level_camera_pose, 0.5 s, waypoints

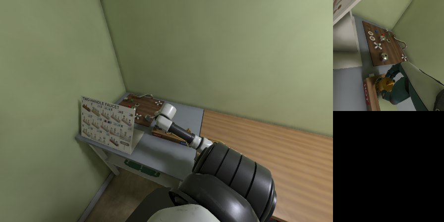R -52 585 513, -1 100 0, -41 0 91, 34, tips 15 23 124, 23 71 125, 6 71 125, -10 43 56, -22 41 51. Base. Head -48 42. Camera 689, 0 67 74, 100 0 0
R487646378499600500459500591034t500500500i500500500m500500500r500500500l500500500 B500500500 E500500

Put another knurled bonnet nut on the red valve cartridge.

R487646378500600500502500600038t500497500i500503500m500503500r500499501l501500501 E501500
